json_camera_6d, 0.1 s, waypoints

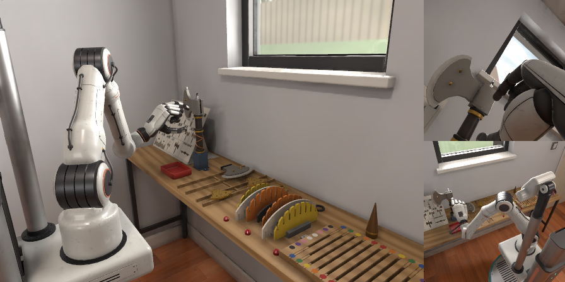R -122 -100 1374, 84 5 53, 16 -98 -16, 47, tips 21 19 176, 21 113 178, 9 62 105, -14 57 94, -30 55 85. Base. Camera 555, -4 -96 -29
{"arm": {"position": [-0.122, -0.100, 1.374], "rotation": [-0.513, -0.216, 0.831, 0.157, -0.975, -0.157], "gripper": 0.047, "thumb": [0.021, 0.019, 0.176], "index": [0.021, 0.113, 0.178], "middle": [0.009, 0.062, 0.105], "ring": [-0.014, 0.057, 0.094], "little": [-0.030, 0.055, 0.085]}, "base": [0.000, 0.000, 0.000]}

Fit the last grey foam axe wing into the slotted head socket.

{"arm": {"position": [-0.103, -0.080, 1.361], "rotation": [-0.497, -0.214, 0.841, 0.297, -0.953, -0.067], "gripper": 0.047, "thumb": [0.021, 0.019, 0.176], "index": [0.022, 0.114, 0.178], "middle": [0.009, 0.062, 0.106], "ring": [-0.014, 0.057, 0.093], "little": [-0.030, 0.056, 0.084]}, "base": [-0.001, 0.001, 0.000]}
